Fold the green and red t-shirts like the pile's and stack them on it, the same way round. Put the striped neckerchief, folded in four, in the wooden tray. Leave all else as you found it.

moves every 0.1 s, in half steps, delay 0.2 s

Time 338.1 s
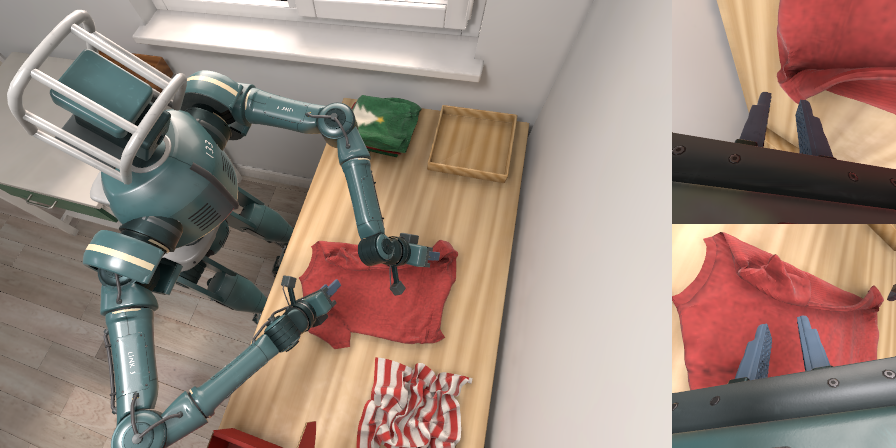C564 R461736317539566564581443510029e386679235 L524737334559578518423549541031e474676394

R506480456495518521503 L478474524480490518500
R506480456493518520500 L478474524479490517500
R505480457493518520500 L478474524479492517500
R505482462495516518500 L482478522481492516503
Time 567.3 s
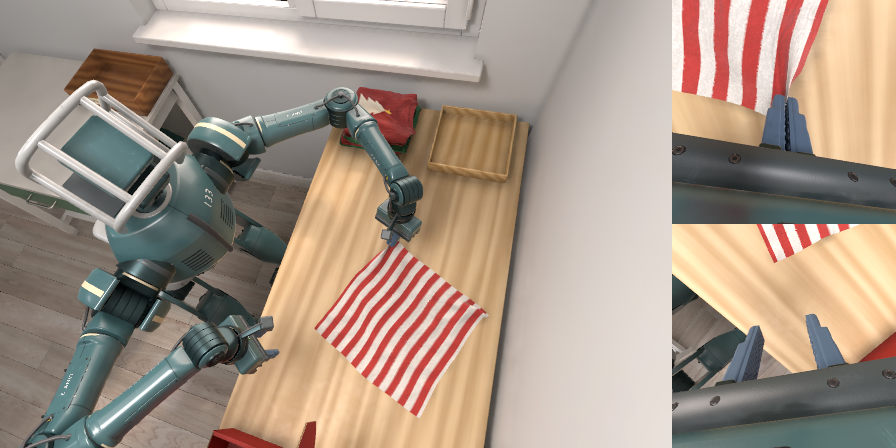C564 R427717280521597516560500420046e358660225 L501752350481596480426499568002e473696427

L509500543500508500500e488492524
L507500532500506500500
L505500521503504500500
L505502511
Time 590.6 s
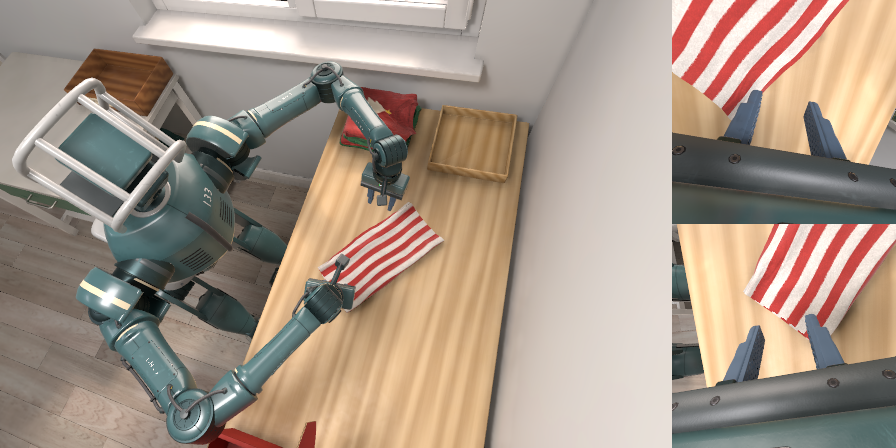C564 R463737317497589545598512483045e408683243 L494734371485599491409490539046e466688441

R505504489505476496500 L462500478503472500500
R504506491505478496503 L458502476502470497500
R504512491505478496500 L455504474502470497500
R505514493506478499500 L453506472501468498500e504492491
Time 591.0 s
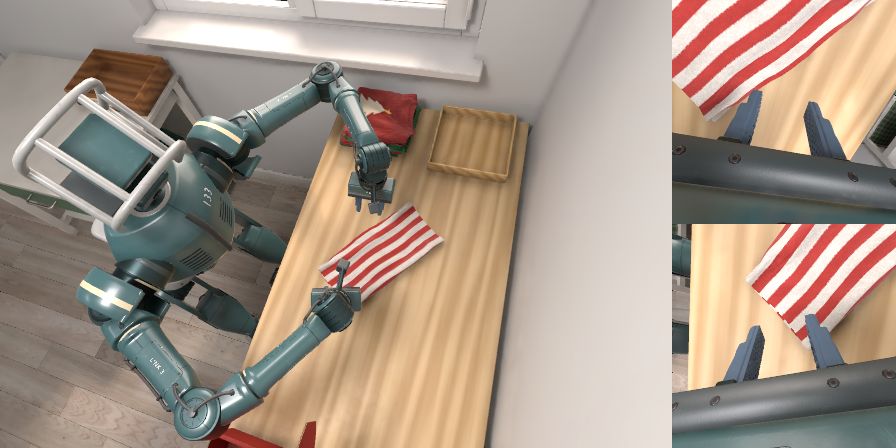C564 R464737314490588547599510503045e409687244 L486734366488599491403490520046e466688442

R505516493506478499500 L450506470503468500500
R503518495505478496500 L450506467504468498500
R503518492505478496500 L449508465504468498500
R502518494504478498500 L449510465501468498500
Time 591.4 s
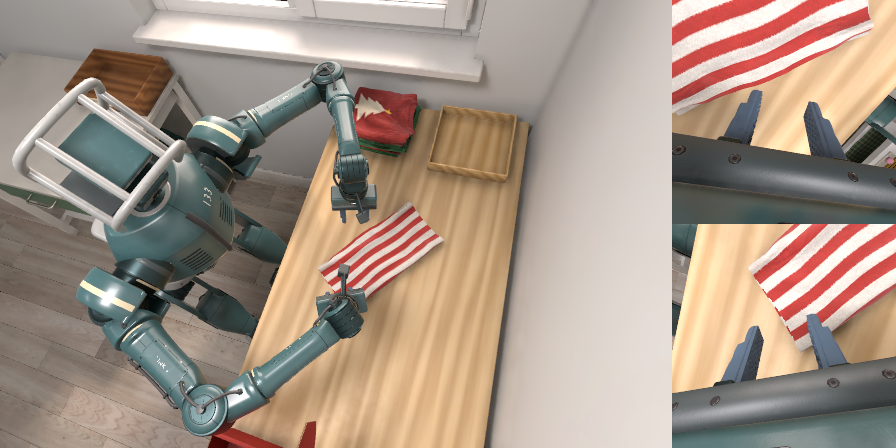C564 R465740313483586549598508520048e411690246 L476735360492599490400492497046e467687440

R503516495506478499500 L452510464501470498500
R503514495507478497500 L457510463502470497500
R503512495505478496500 L461510461504468498500
R502508497504480498500 L466512462503468500500
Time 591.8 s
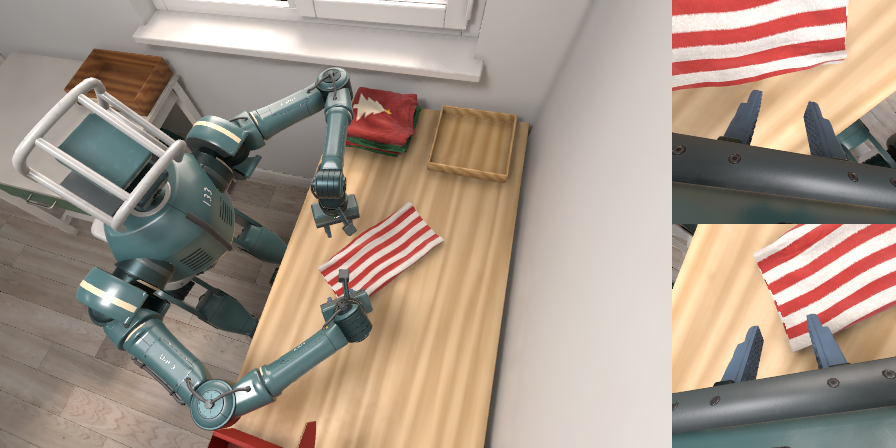C564 R466744311477584549593504536048e413694248 L465737353496600491404494474046e471687434

R503504495503484500500 L469514464501468498500
R502504494503490500500 L473518462502468497500e518498447
R501502496501494498500 L476522461502468497500e516496443
R501502496501494498500 L479524461502468497500
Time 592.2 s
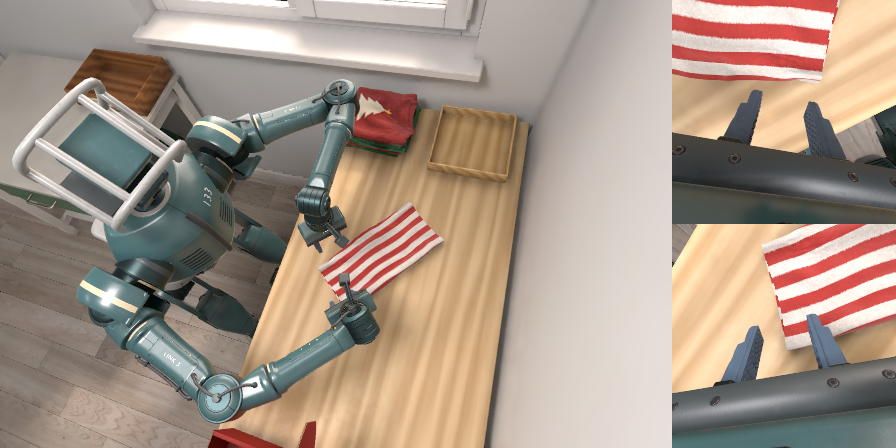C564 R466745310472583548588502548048e415696251 L458740345500600493412496452046e475687423

R502502497501494498500 L482522466501472498500
R502500497500496500500 L486520471503478500500
R502500497500498500500 L490516479501484498500
R501500498500498500500 L493510485501488498500
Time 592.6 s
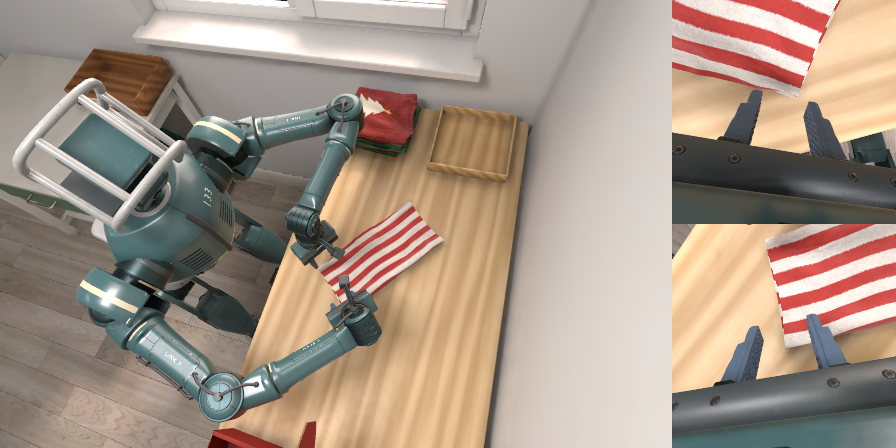C564 R467746309471583547585500552048e415696252 L453745337503600495425499434046e478688411

L496504492500494500500
L500502497
hold
hold
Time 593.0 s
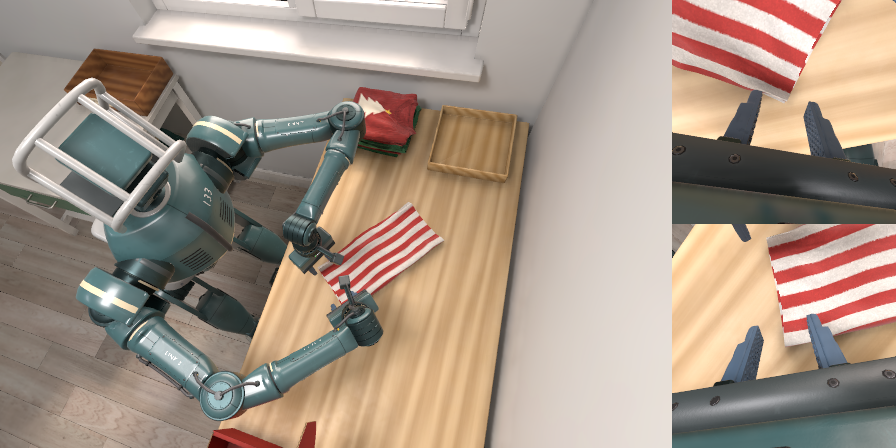C564 R467746309470583547585500553048e415696252 L452747334504600496429500429046e478689406

R500502500 L500502500
R500514500 L498516499498500499500
R497530500 L500530497
R497536500 L500536497498500499500
R496536499503500500500 L501536496497500498500
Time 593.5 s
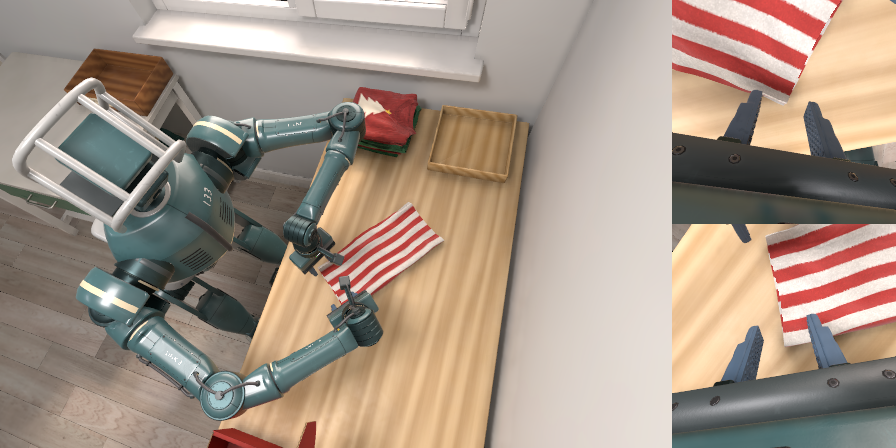C564 R467748309470583547585500553048e415697252 L452749334504600496429500429046e478690406

R497536500 L501536496
R498534499 L501534496500500497500
R499524502 L500524497
R499512502 L500512500498500499500
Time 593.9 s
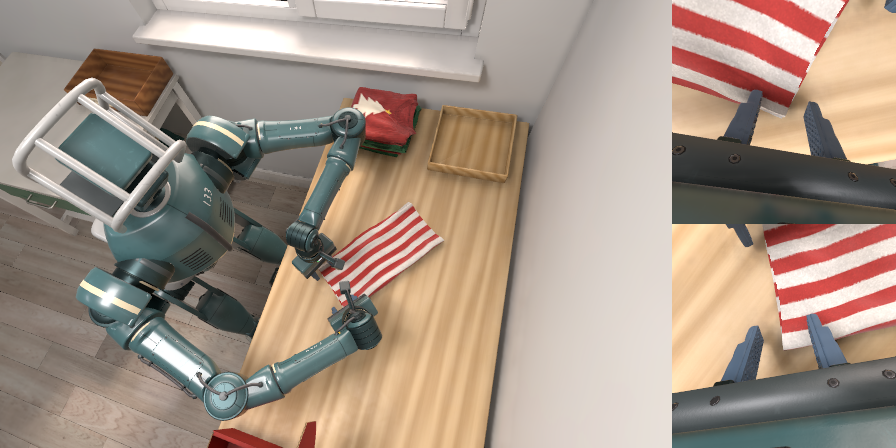C564 R466756309470583548585500553048e415701252 L452757333505600494429500429046e478694406

R499506502 L499506502
R499506502 L499506502
R499506502 L499506502
R497508500 L499508502
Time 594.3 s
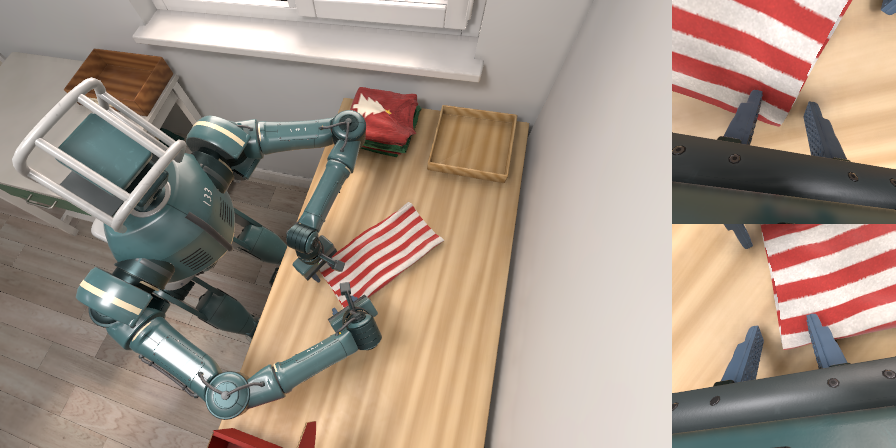C564 R466758309471583548585499553048e415703253 L452760333506600493429500429046e478696405

hold
R498506499499498502500 L499506502
hold
R499506502499500502496 L499506502499500502497
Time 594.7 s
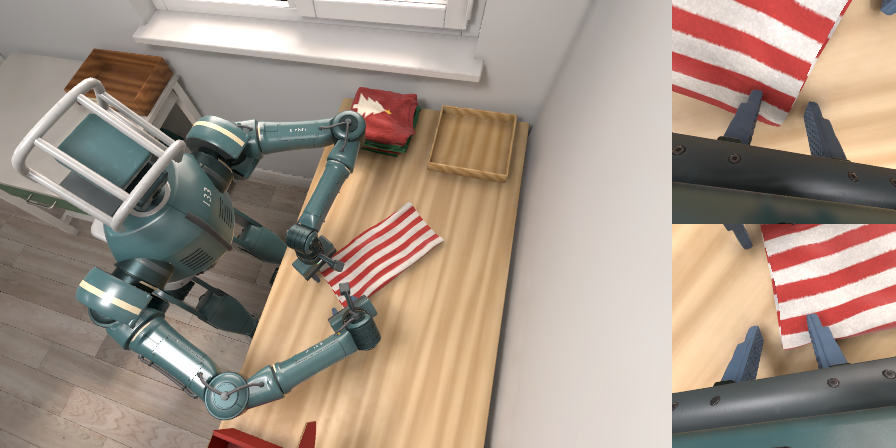C564 R466758310471583548585499553048e414703253 L452760333507600494429500429046e478696405

L500506503
R502506501499500502495 L502504504500500503495
R502506501 L502506504
R503506502499500502497 L502506504500500500496
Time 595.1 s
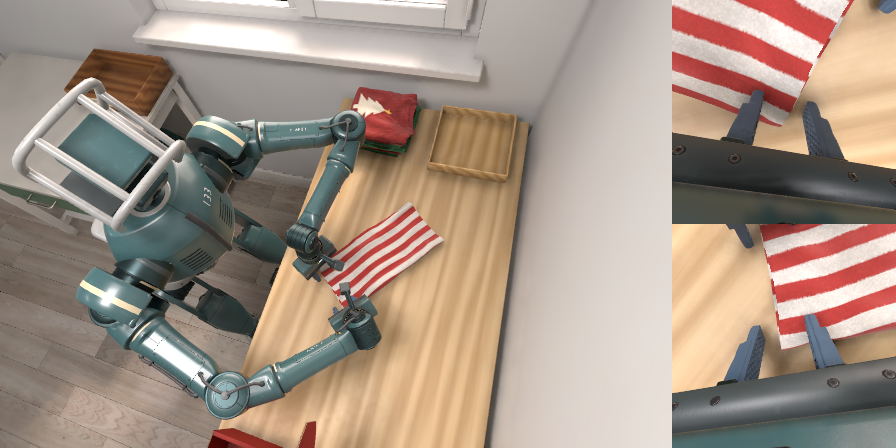C564 R466758310471583548585499553040e415703253 L452760333507600493429500429040e478696406

L502506504
R503506502499500502496 L502506504499500502496
R503508502 L504504505
R503506502499500502496 L504506505499500502496
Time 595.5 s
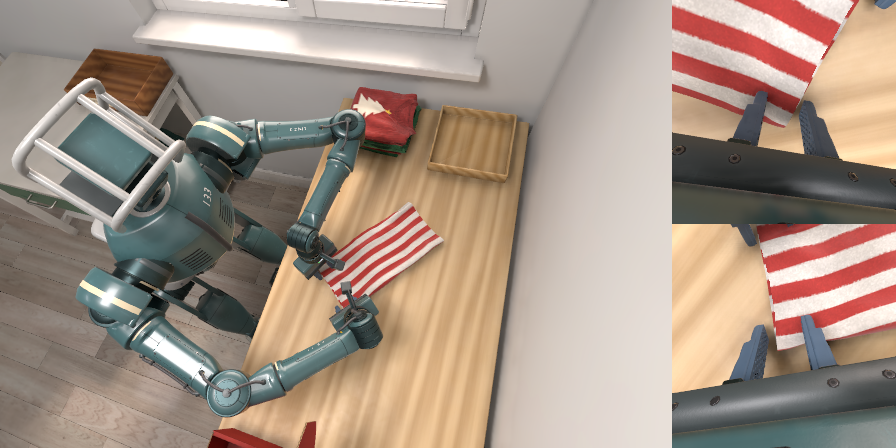C564 R467758310471582548585499553033e415703254 L452760334507600494429500429033e478696406

R503506502
R503506502497500500495 L502506504502500501496
R505506503 L504506505
R503508502499500502497 L504506505500500500496
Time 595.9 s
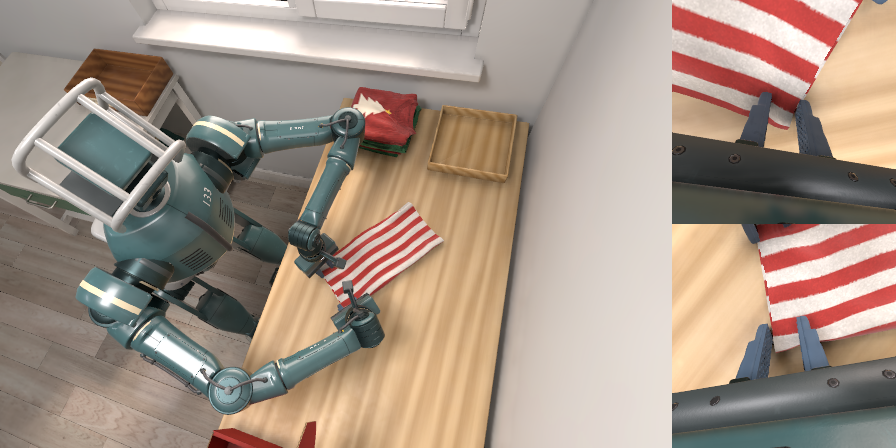C564 R468758311470582548585499553024e416703255 L453760334506600493429500429024e478696408

R503506502 L504506505
R503506502500500500496 L505506503500500500496
R505506503 L505506503
R503506502500500500492 L504506505499500502492
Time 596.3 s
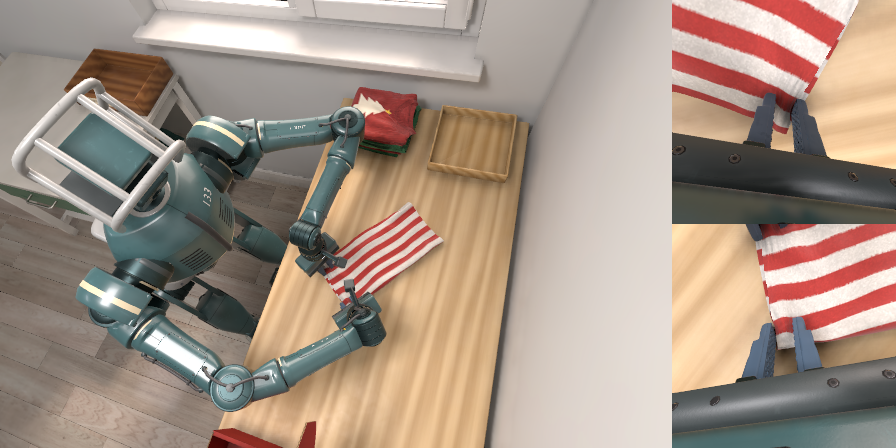C564 R468758311470582548585500553017e417703256 L454760335507600494429500429016e478696408

R505506503499500502492 L505506506499500502492
R505508503499500502495 L505506506
R506508502498500499495 L504506505502500501495
hold
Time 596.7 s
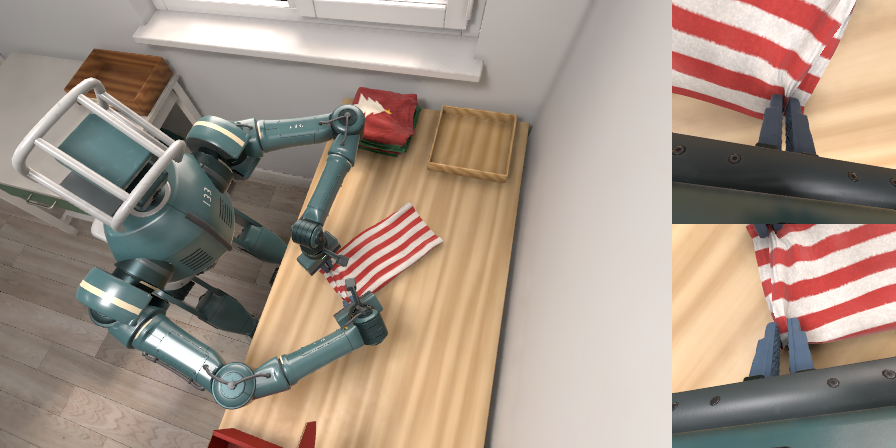C564 R469758312470582548584500554009e417703257 L454760336506600493429499429006e478696410

R501506498
hold
L500506503
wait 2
L500500503
L500494503
L502488501
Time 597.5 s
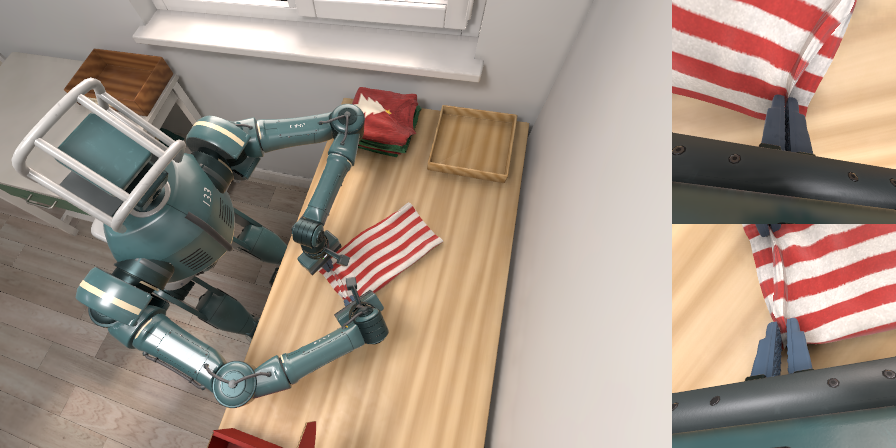C564 R470758312470583548584499554008e418703258 L455760336506600493429499429002e478696410

L500484500
L500484500
L500486500
L500492500
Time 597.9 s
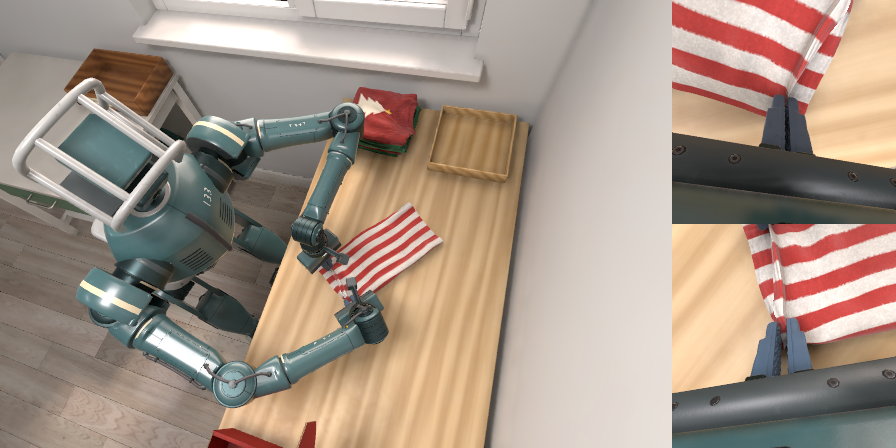C564 R470758312470583548584499554008e418703258 L455757336506600493429499429002e478695411

hold
hold
L498500499502502497510
L498498496503506495513
L496498495503510495500
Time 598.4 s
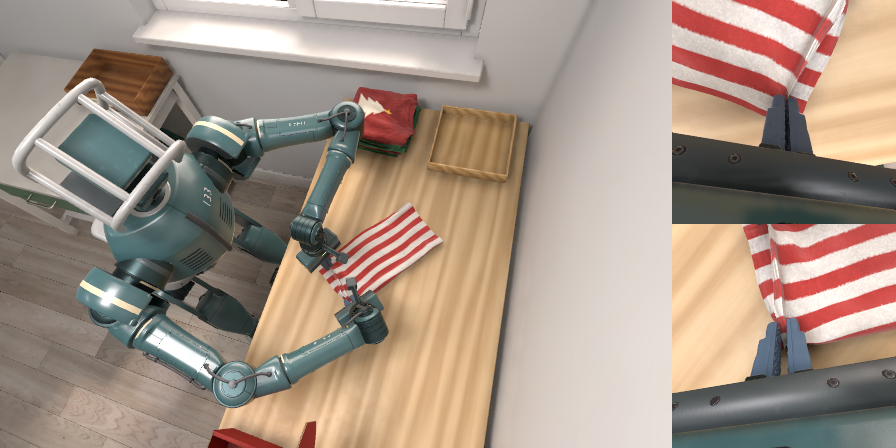C564 R470758312470583548584499554008e418703258 L455756336506600493429500429002e478694411

L496498495503510495511
L495498494503510495500
L495498494503510495508
L496498495503510495500
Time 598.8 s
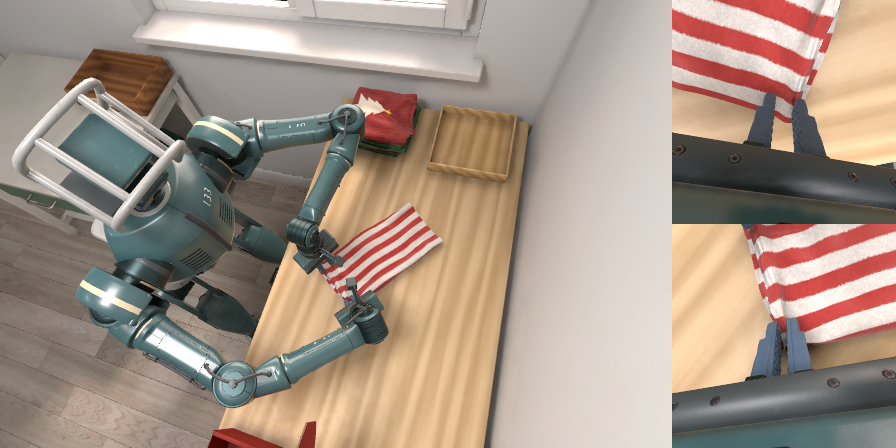C564 R470758312470583548584499554008e418703258 L454755336509599495425504434023e478693407

L497498493505510493507
L497498493505510493500
L496500495503510495508
L495500497503510495500
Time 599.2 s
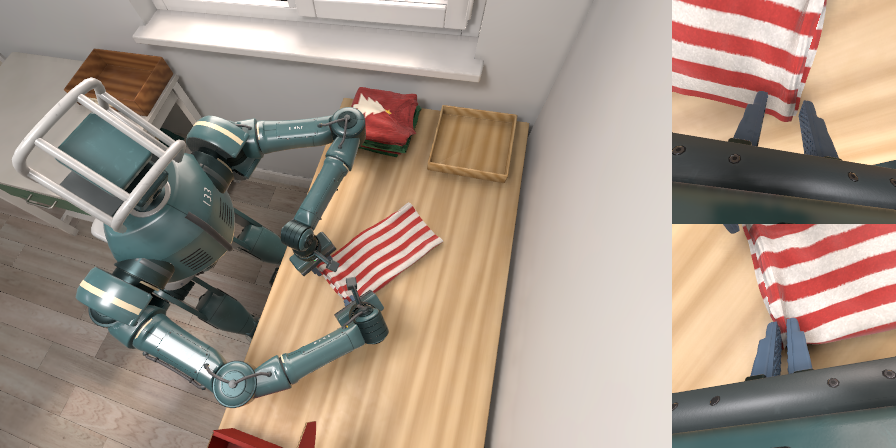C564 R470758312470583548584499554008e418703258 L453755334513599497421509440038e478692404

L495498494503508495500
hold
hold
R500506500
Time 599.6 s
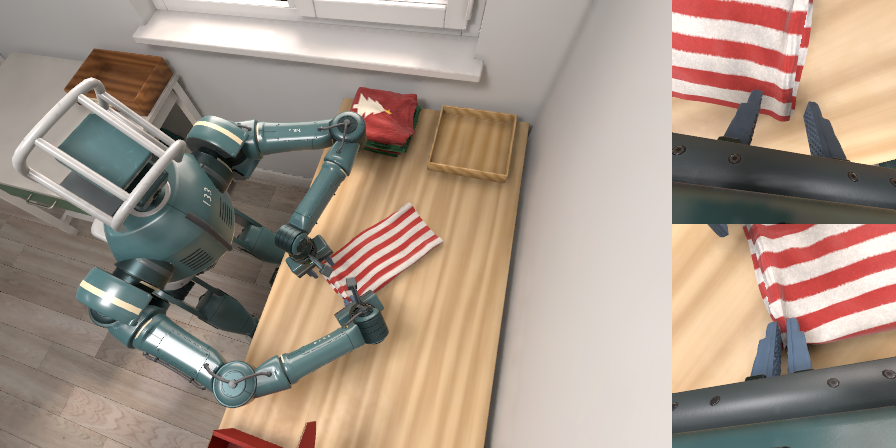C564 R470758312470583548584499554008e418703258 L452754333517599499417514446046e479691400

L500502500500502500500
hold
L500500500500500500500
L500500500
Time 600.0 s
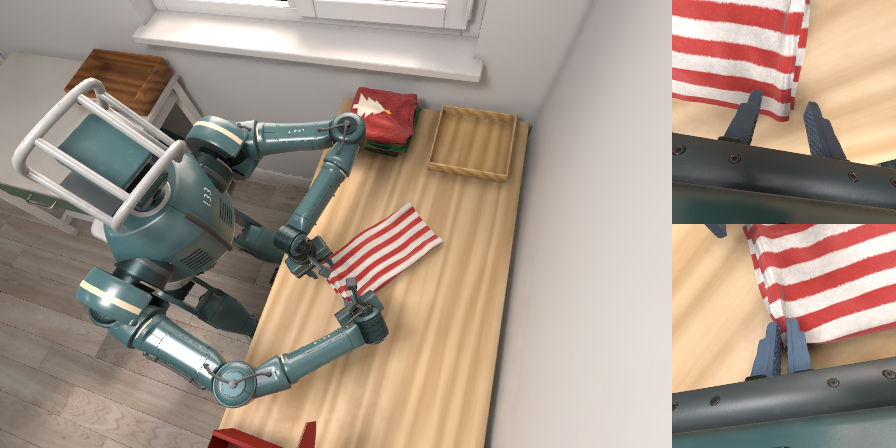C564 R470758312470583548584499554008e418703258 L452754333518598499417514447046e479691399

L501506498
L501514498
L501518498
L500518500
L502514501
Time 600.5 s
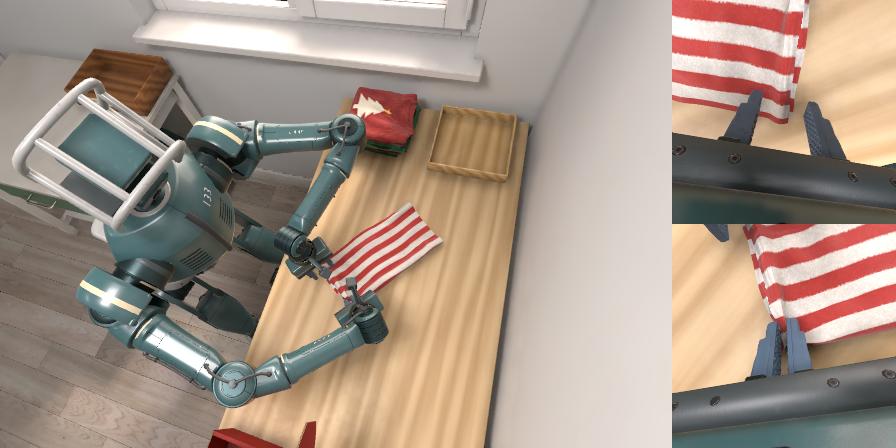C564 R470758312470583548584499554008e418703258 L452756333518598499417514446046e479692399

L503510500
L501506498
L500506500
L500506500
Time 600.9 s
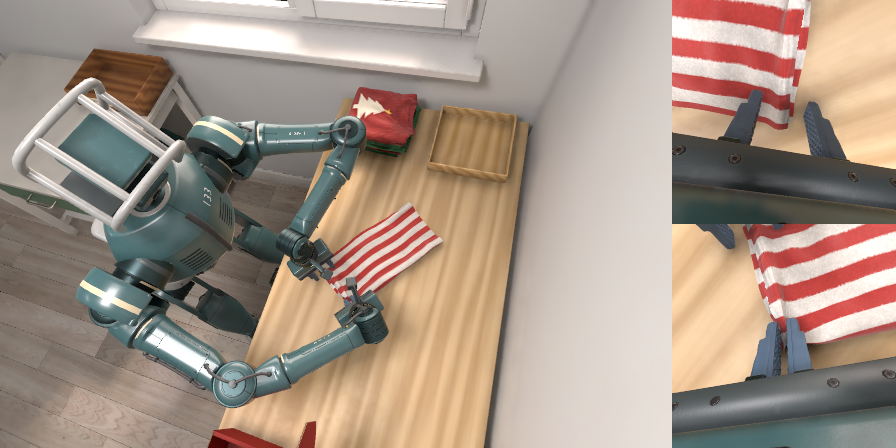C564 R470758312470583548584499554008e418703258 L452759333518598499417514446046e479694399

L500508500
hold
L502508501502500501497
hold
L505506503501500498496
L507506505
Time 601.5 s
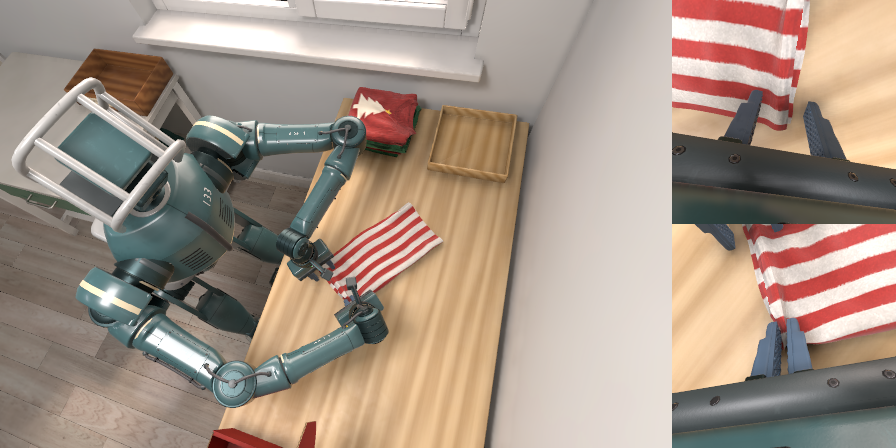C564 R470758312470583548584499554008e418703258 L452759332517599498417513446043e478694399

L508506506501500498496
L510508507
L508506506501500498496
L510506507
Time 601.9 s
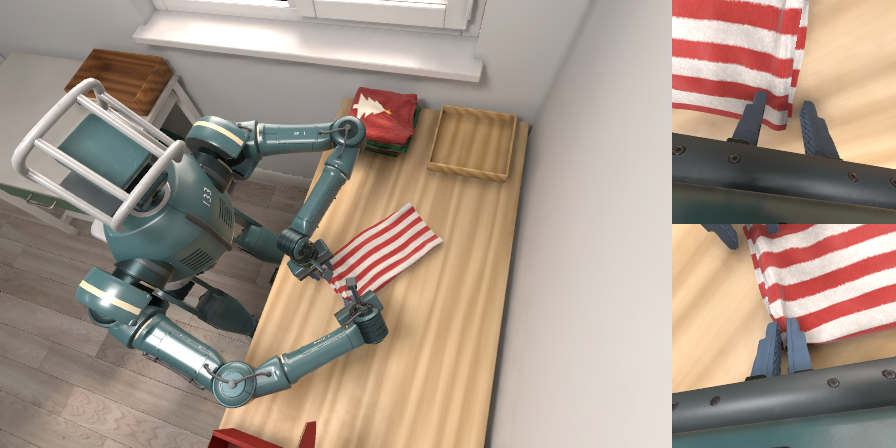C564 R470758312471583548584499554008e418703258 L452759333516599498416513447037e478694400

L510508507502500497496
L510508507
L510506507504500498496
L511508508
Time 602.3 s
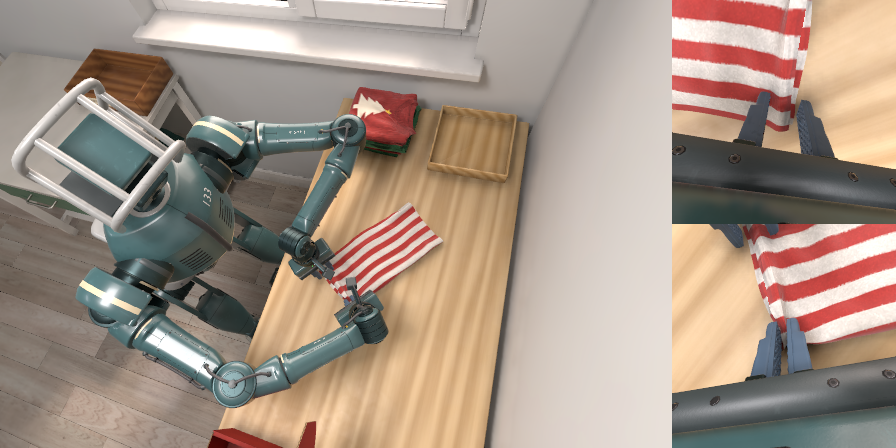C564 R470758312471583548584499554008e418703258 L452759333516599497416512447030e478694401

L510508507501498498496
L510506507
L511506508502500497496
hold
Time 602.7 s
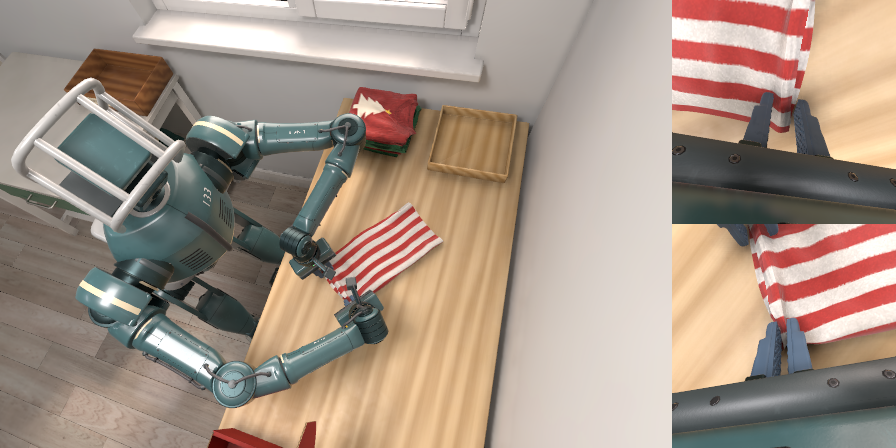C564 R470758312471583548584499554008e418703258 L453759333516599498416512447024e478694401

L508508506502500497496
L510508507
L510508507501500498491
L514508507501500498491
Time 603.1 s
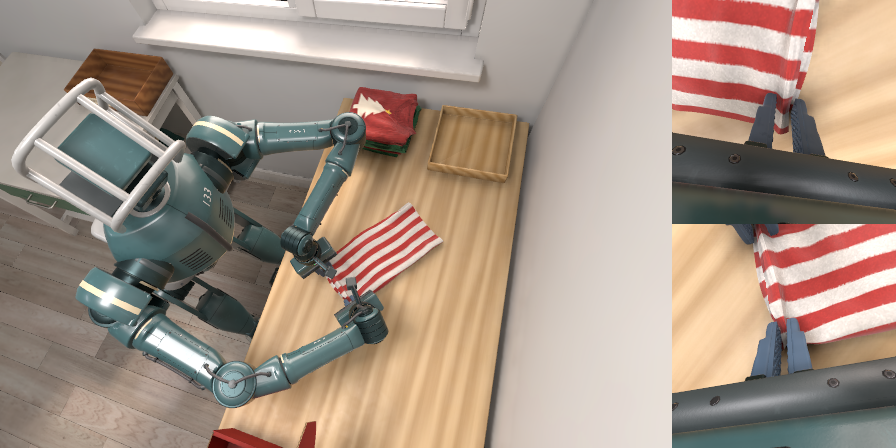C564 R470758312471583548584499554008e418703258 L454760334516599498416513447018e478694402

L514506507504498498495
hold
L507506505501500498500
hold
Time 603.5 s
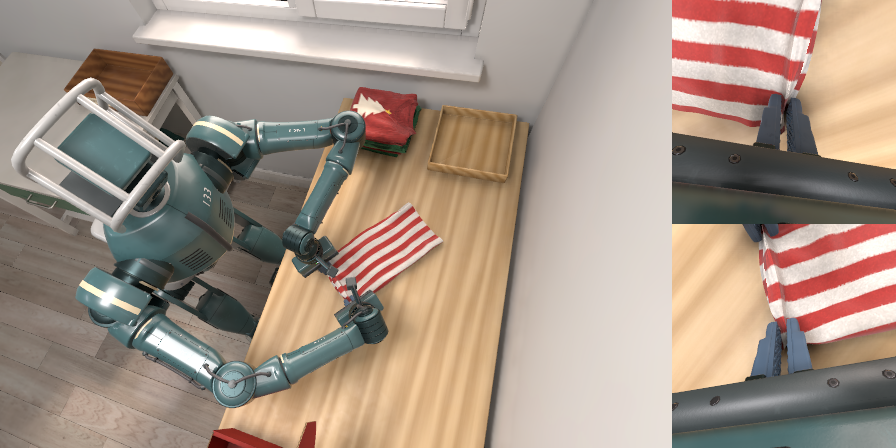C564 R470758312471583548584499554008e418703258 L455760335516599498416513447005e478694403

L503508502
hold
hold
hold
R501502498 L503502502
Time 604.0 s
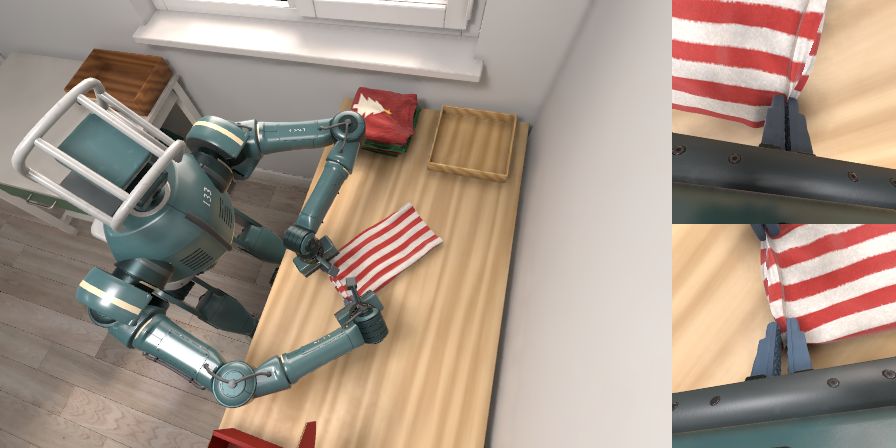C564 R470758312471583548584499554008e418703258 L455760335517599498416513447002e478694404

R503494500 L503496502
R502484501 L503484502
R503476502 L503474502
R503470502 L503470502
R505468503 L503468502
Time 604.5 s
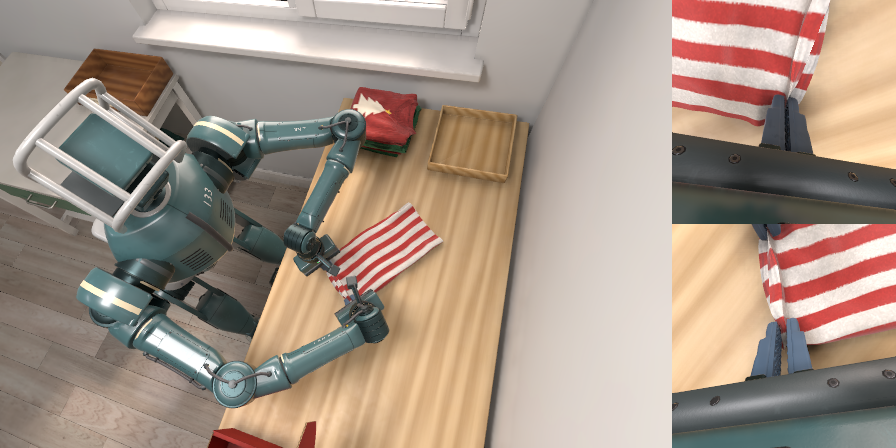C564 R470756312470583548584499554008e418702258 L456758336517599499417514447002e478693404

R503468502 L503468502
R503468502 L503468502
R503470502 L503472502
R503476502 L502476501
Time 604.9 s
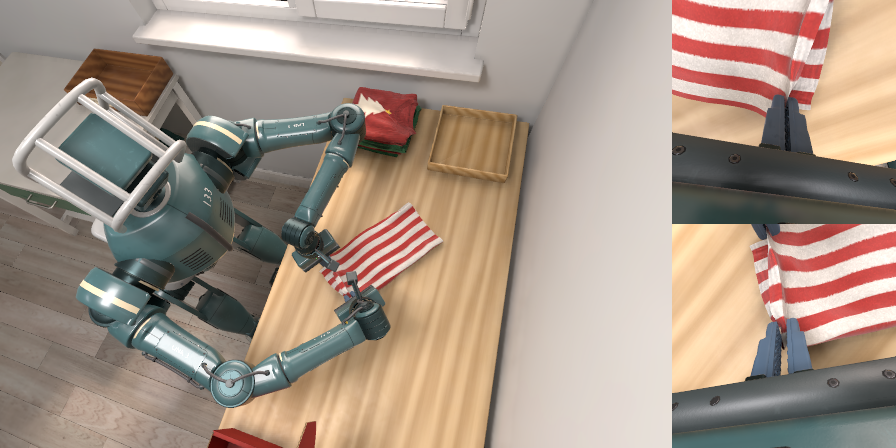C564 R471749313470583548584499554008e419699258 L457751336517599499416514447002e478690405

R503482500 L503482500
R503488500 L502488501
hold
hold
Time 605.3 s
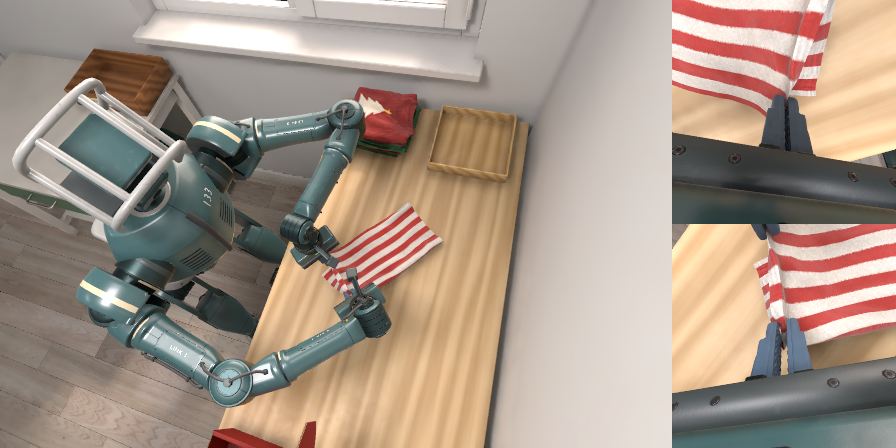C564 R472745313471583548584499554008e419696258 L457746336517599499416514447002e478687406

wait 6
R497504500 L498504499
R497510500 L497508498
R498516499 L496514499
R497522498 L496516499
